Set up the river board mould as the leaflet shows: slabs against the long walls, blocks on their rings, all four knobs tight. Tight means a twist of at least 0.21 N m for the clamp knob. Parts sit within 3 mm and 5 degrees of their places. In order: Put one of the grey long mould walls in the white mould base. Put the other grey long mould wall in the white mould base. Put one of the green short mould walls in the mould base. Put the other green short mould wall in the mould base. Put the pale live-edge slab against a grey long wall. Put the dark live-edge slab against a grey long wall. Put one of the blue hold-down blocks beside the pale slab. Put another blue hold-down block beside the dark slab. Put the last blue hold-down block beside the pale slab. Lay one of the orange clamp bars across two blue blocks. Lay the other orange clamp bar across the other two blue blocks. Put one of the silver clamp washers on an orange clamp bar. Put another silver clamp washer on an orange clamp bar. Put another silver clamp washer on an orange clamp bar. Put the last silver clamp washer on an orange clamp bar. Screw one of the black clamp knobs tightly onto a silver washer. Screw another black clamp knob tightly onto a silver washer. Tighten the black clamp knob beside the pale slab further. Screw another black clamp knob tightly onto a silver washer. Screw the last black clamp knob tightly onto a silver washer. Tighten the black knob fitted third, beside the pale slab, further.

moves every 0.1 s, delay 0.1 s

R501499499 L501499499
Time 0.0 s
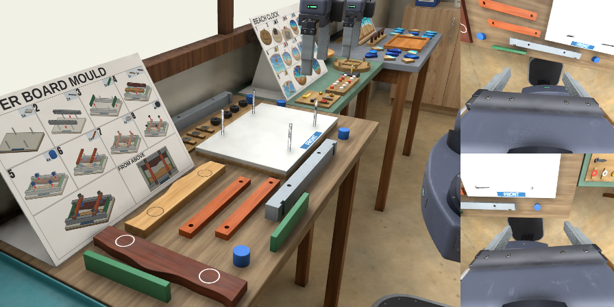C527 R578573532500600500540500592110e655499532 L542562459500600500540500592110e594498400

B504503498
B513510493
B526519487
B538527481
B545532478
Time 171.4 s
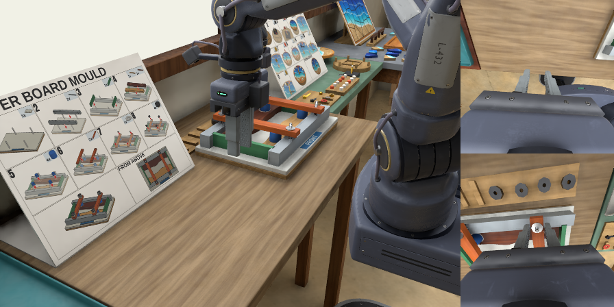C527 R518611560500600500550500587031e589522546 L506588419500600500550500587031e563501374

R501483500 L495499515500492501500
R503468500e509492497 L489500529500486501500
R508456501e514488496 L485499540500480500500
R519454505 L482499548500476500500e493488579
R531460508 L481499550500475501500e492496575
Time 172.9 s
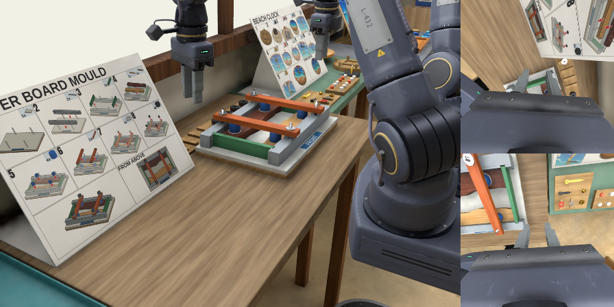C527 R570588575499600500550500587031e630503533 L479588485499600497442502581035e549510450

R555499513 L480505549500475502500
R554499513 L481513546501476502500
R553499513 L485528535501481501500
R552499512 L489543522501487501500
R545499510 L493553509
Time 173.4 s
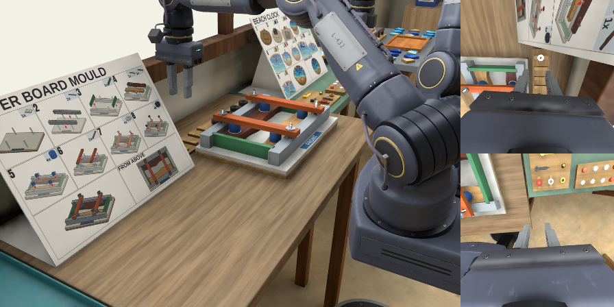C527 R598588583499600500550500587031e639499523 L470596507499600496415501553035e537531465

R534499508 L496553501501498501500e498520512
R518499504 L499544497
L500534497
L500520498
L500510498
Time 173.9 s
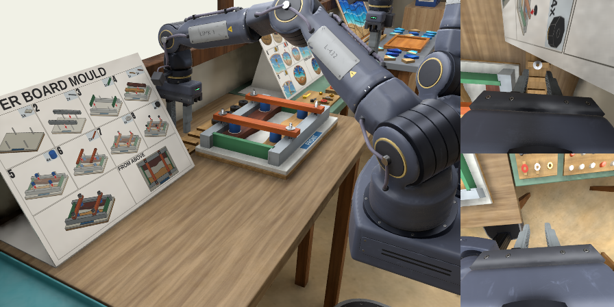C527 R609588586499600500550500587031e640499520 L468619508498600496413500550035e535541470

hold
hold
L500500499
hold
hold
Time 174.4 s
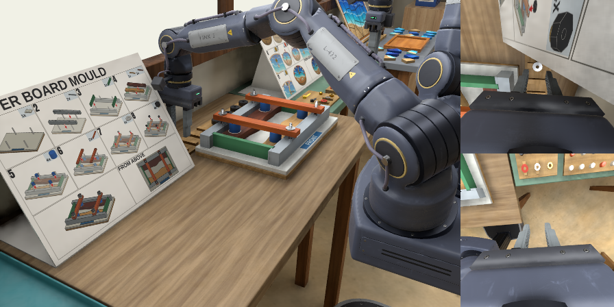C527 R609588586500600500550500587031e640499520 L468621508498600496413500550035e534542471

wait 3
L500499498
R500499498 L500499497
hold
hold
L500499499
hold
L500504499
L500512498
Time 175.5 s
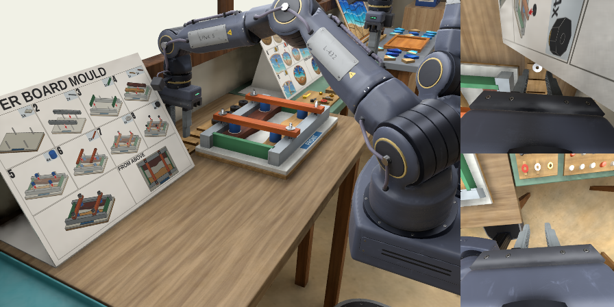C527 R609588586500600500550500587031e640499520 L468621508498600496413500550035e534542470

L500518498
L500520498
L499514498
L500507498
hold
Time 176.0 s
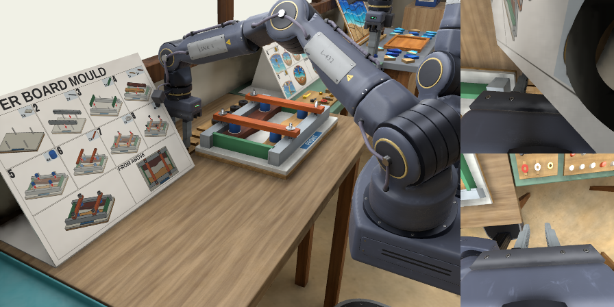C527 R609588586500600500550500587031e640499520 L468629507498600496413500550035e533545472

hold
L501500499500500500465
hold
hold
hold
hold
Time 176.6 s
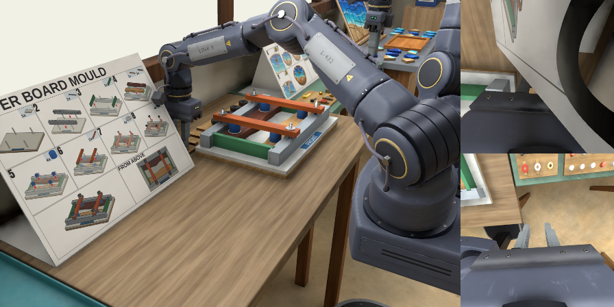C527 R609588586500600500550500587031e640499520 L468629507498600496413500550023e533545472

hold
L500495499
L500487500
L500473500
L502458500
L508449502
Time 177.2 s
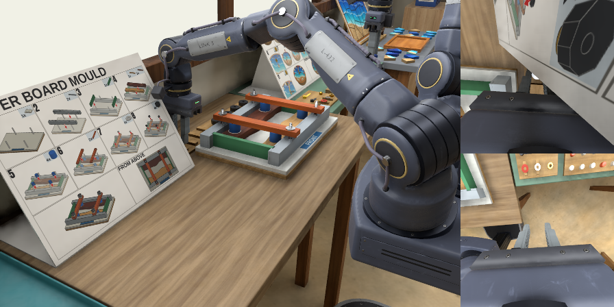C527 R609588586500600500550500587031e640499520 L468624508498600496413500550023e534543471

L517447505
L530458508e524478500
L542471511e534478503
L551484512e540480504
L555493513
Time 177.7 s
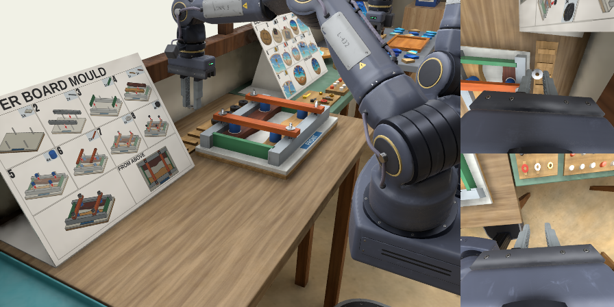C527 R609588586500600500550500587031e640499520 L479602511498600497413500550023e544531469

L557498513
L557499514
L557499514
L557500514
L557499514
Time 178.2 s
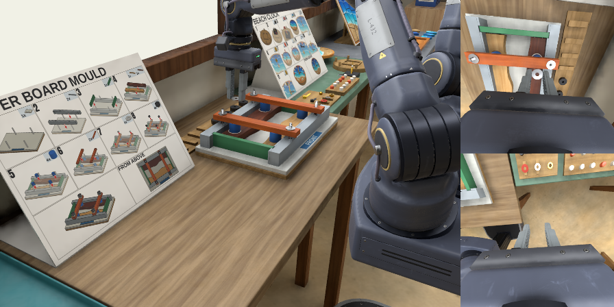C527 R609588586500600500550500587031e640499520 L504600518497600496413500550023e565523470

L556499513
L555499513
L555500513e533501499
L557499514e534503499
L556499513e531504499
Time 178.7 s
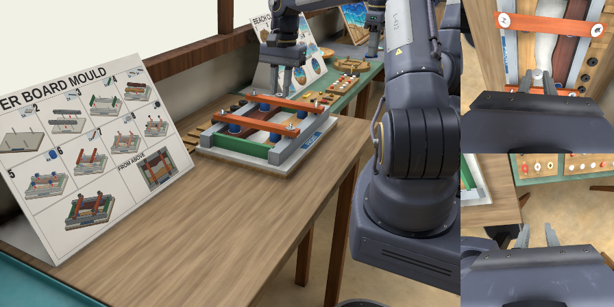C527 R609588586500600500550500587031e640499520 L536600527498600496413500550023e583521469

L550501512e526505499
L537505508
L523508505
L510508502
L502506499
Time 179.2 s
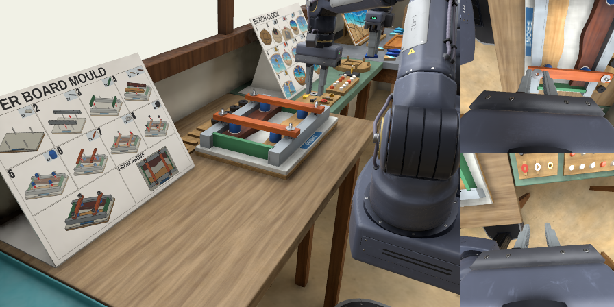C527 R609588586500600500550500587031e640499520 L558602533498600496413500550023e595523468

L500503498
L500501498
L500500499
L500500499
hold
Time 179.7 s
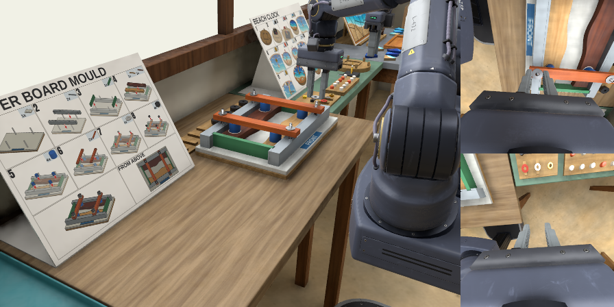C527 R609588586500600500550500587031e640499520 L558604533498600496413500550023e596524469

hold
L502501502
L504503505
L504504506
L504504505
L503503503
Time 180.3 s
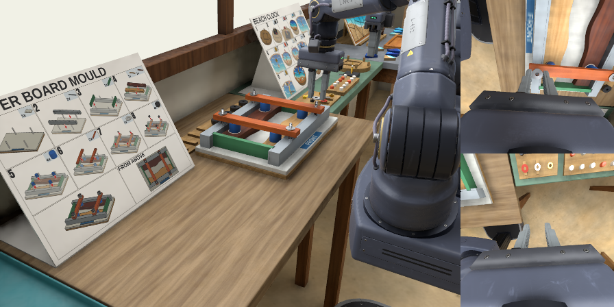C527 R609588586500600500550500587031e640499520 L560606535498600496413500550023e596525470

L502503501
L500503499
L500503498
L500503499
L500503499
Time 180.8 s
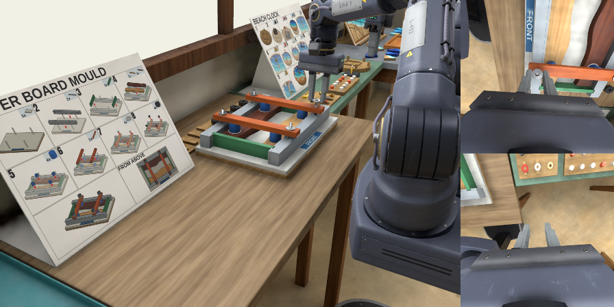C527 R609588586500600500550500587031e640499520 L560608536498600496413500550023e596527471

L500502499
hold
hold
L501501499
L500503499
L500505499
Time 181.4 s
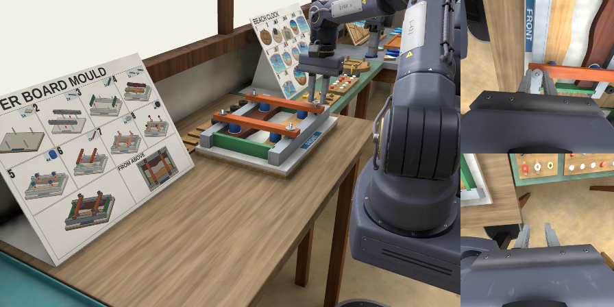C527 R609588586500600500550500587031e640499520 L560609536498600496413500550023e596527472

L500505499
hold
hold
hold
L501499499500499500515
L501499499500499500508
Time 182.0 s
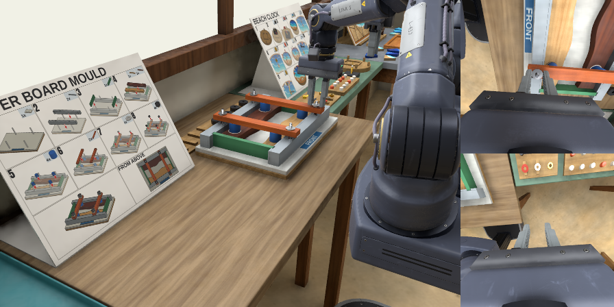C527 R609588586500600500550500587031e640499520 L560611536498600496413500550023e596528472

hold
hold
hold
hold
hold
hold
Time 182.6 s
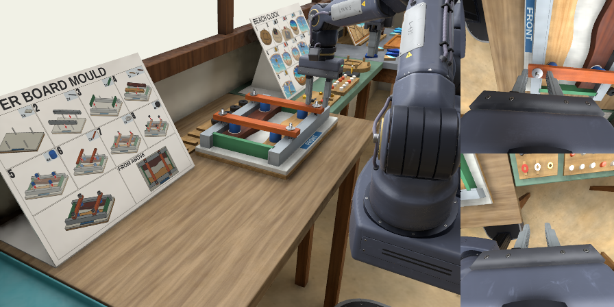C527 R609588586500600500550500587031e640499520 L560611536498600496413500549038e596528472

hold
hold
L500498498
L500492499
R499499498500500500509 L500482499
R492499497500496500500 L499467497501501500500
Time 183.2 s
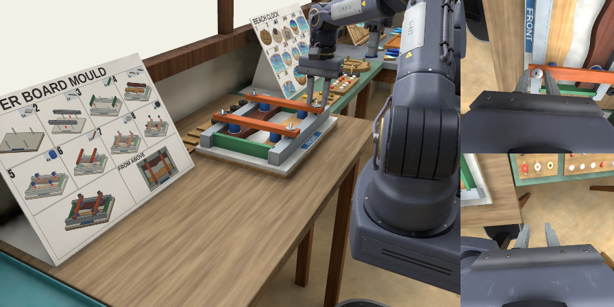C527 R609588586500600500550500587031e640499520 L560610536498600496413500549031e596527472

R483499495500491500500 L496456493501502500500
R468499492500483500500 L487454483500505500500
R456499490500477500500 L479462473500508499500e492478480
R448499488501473500500 L471476463500511499500
R447499488501472500500 L468489458500512499500
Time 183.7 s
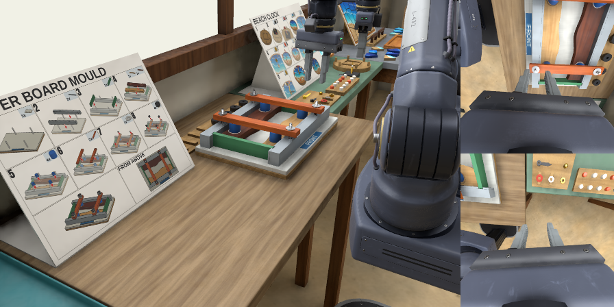C527 R597588583500600500530500595040e639500523 L555591530498600497416500555031e593518464

R445499487500471500500 L465496454500513500500
R446499488500471500500 L466499455500513500500
R444499487500471500500 L466499453500513500500
R446499488500472501500 L468499453499513500500
R447499488500472501500 L470499453499513500500
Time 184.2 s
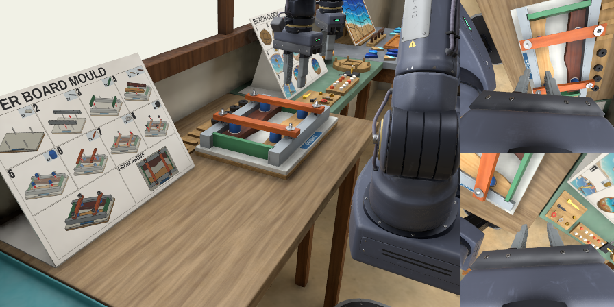C527 R569588577501600500480500598040e629504534 L538588508499600498431500572031e585506450

R447499488500472501500 L471499452500513499500e484485474
R445499488500471500500 L472499450500513499500
R446500488500472500500e464520520 L475499450500513500500
R445500488501471500500 L477499447500513500500
R447499488501472501500 L478499448500513500500
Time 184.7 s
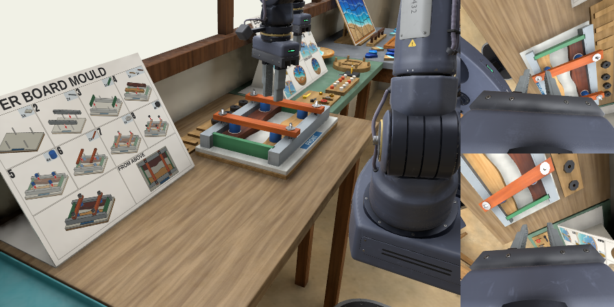C527 R541588571501600499434501575040e612511545 L524588483499600498450501587031e577498435

R446498487500471501500 L480499446500513500500
R445500488500471501500 L482500446500513500500
R446503488500472500500 L484500445500513500500
R448509488501473500500 L485499444500513500500
R458523490501478501500 L487499445500513500500
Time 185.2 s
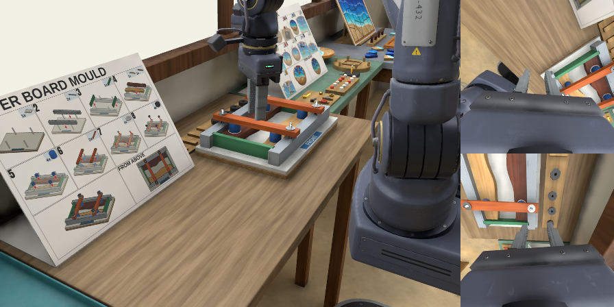C527 R516588566500600500408500538040e589524548 L515588459500600499469500595031e569494413

R469538493500483501500 L489499446500513500500
R483550497500490501500 L489498445499513500500
R493554499 L489498446499512500500
R500546500 L492499455500510500500e482527434
R501535500 L494499466500508500500e488524451
